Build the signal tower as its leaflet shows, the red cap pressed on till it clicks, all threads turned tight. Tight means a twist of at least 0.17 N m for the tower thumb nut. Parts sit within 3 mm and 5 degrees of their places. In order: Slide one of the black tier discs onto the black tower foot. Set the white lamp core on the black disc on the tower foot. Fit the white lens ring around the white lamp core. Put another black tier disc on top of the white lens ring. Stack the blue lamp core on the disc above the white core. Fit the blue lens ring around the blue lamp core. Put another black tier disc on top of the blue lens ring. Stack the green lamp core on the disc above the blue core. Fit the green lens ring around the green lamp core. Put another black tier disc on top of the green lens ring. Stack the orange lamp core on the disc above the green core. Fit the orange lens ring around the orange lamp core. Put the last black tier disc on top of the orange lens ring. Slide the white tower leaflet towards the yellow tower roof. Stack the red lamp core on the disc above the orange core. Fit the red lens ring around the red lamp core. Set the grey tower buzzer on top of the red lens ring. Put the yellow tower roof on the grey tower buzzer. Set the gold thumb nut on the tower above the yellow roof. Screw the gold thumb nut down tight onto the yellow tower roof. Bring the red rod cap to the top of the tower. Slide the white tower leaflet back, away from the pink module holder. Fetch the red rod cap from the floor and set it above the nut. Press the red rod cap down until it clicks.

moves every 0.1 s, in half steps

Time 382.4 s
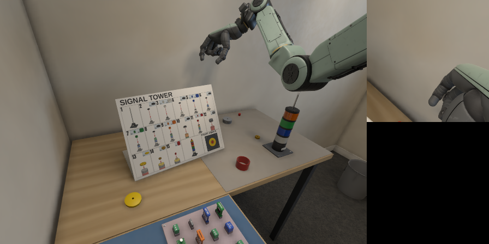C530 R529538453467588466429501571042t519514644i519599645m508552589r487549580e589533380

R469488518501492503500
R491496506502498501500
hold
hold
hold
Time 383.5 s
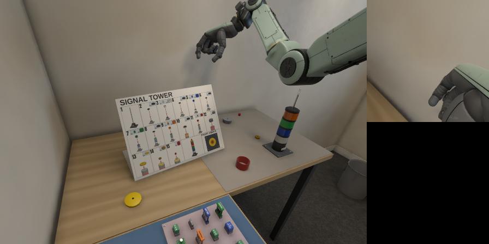C530 R526537455467588466428500569042t519514644i519599645m508552589r487549580e587529383

Rt500499500i500501500m500500501
Rt501493503i502508504m499501514r500499505
Rt502485504i504513505m498514538r499501528
Rt499479504i505519504m497549555r497532559
Rt500481501i506515501m498563546r496565559
Rt501487500m499553522r498567536
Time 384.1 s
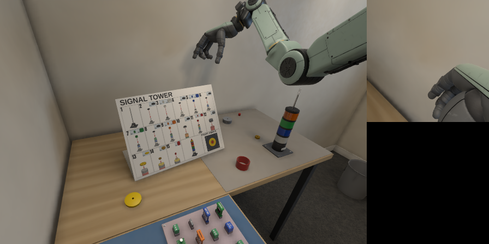C530 R526537455467588466428500569094t520493649i524619650m505592646r484574638e587529383

Rt500494499i503506499m500528503r500545508
Rm500515499r501520498
Rr500512499
hold
R498502496501500498500t500502500i500498500m500496500r500497500
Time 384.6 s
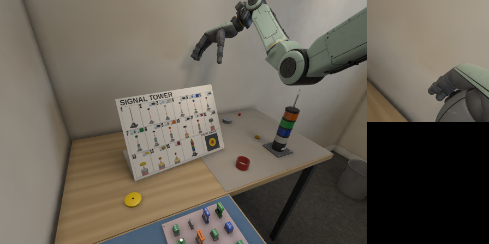C530 R526537455467588466428500569115t520487647i527625649m505625650r484625646e587529383

R495508485506504494500t500505501i500495501m500491500r500490500
R493520471512510489500t500508501i500492500m500488500r500489500
R491542456516514482500t500510501i500491500m500489500r500490500
R488556449520518477500t499511500i500490500m500489500r500490500
R488550456521518475500t499511500i500490500m500489500r500489500
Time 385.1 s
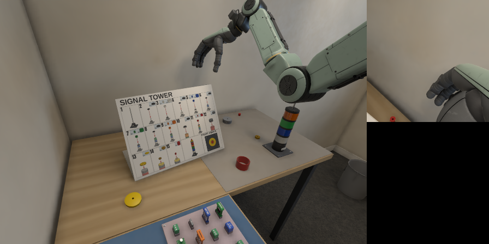C530 R525546447476595480435500576094t520499649i527613650m505610650r484610646e584540371

R491534466519518474500t500511500i500489500m500489500r500489500
R492520476518518473500t500511500i500489500m500489500r500489500
R492512483516516475500t500511500i500489500m500489500r500489500
R495516490513512480500t500511500i500489500m500489500r500489500
R497522493508510484500t500510500i500489500m500489500r500494500
